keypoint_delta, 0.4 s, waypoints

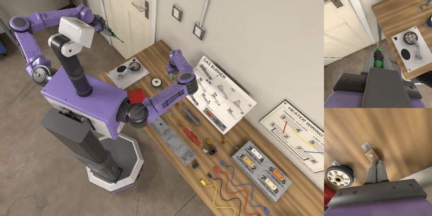R 153 1216 867, -1 100 0, 96 1 29, 7. L -285 1038 1078, 54 82 20, 12 16 -98, 25. Base. Camera 1250, 6 89 45, 100 -7 0

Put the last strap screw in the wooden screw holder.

R500504499504500504496500501 L500500500498498516502503485 B500500500
